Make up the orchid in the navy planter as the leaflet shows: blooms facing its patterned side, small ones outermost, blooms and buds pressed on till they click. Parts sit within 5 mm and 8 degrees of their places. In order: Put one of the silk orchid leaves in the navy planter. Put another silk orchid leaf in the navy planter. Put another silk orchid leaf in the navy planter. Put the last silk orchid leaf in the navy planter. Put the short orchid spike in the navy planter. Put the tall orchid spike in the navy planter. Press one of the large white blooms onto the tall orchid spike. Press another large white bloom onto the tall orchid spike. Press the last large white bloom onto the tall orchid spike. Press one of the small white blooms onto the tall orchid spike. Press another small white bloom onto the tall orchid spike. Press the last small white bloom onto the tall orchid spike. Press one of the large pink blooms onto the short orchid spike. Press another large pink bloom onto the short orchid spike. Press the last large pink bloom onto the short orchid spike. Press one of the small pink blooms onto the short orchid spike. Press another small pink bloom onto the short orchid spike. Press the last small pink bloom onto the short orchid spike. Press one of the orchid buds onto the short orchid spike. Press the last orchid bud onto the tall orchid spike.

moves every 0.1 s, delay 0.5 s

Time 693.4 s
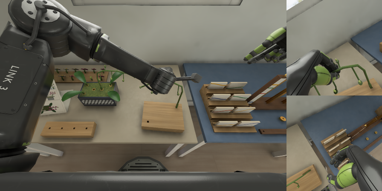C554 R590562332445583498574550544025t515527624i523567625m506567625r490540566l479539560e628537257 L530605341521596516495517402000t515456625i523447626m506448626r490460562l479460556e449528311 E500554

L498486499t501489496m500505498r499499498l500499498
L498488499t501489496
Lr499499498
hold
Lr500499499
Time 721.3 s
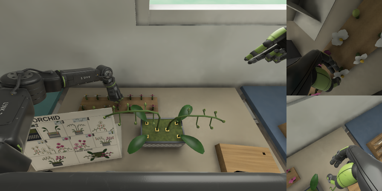C554 R591562332445583498574550544025t515527624i523567625m506567625r490540566l479539560e629537256 L459654360524582552499447585014t515468624i524439625m506439625r490460566l479461560e409568304 E500554

Lt501496499i499502499m500501499r500500499l500500499
L499498499t501495498r500500497l500500498
L499494500l500500497
L499489500t500496499m500502499r500500497e499492501
L499486499t500497499l500499498e498491501
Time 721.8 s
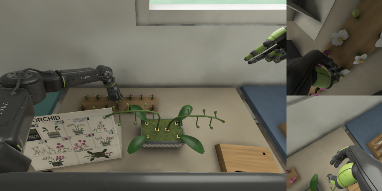C554 R591562332445583498574550544025t515527624i523567625m506567625r490540566l479539560e629537256 L459654360524582552499447585001t515462625i524446626m506446626r490460566l479461560e409568303 E500554

L500487499r499499498e498492501
L500492499
hold
hold
hold
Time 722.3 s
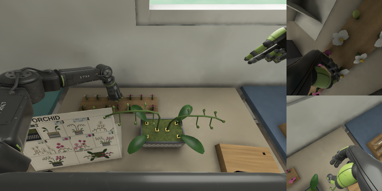C554 R591562332445583498574550544025t515527624i523567625m506567625r490540566l479539560e629537256 L459652360524582552499447585000t515461624i523446626m506446625r491460563l478461557e409566304 E500554

hold
hold
L499499499
hold
hold
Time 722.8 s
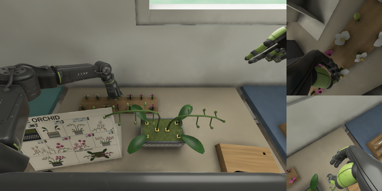C554 R591562332445583498574550544025t515527624i523567625m506567625r490540566l479539560e629537256 L459648360524582552499447585000t515461624i523446626m506447625r490459561l478460556e408563304 E500554

L503491499
L509481499500502500500
L517468498500510500500
L522459496500519500500
L522457495500527500500
L520460494500532500500
L519462493500534500500
L519463492500535500500
L519464492500535500500
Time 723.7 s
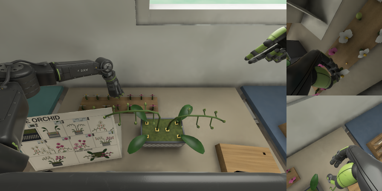C554 R591562332445583498574550544025t515527624i523567625m506567625r490540566l479539560e629537256 L463641359527582550505447584000t515461624i523446626m506447625r490459561l478460556e409560305 E500554

L520464491501535500500
L520464489501535499500
L520465487500535499500
L521466486500535500500e519480504
L521466485500535500500
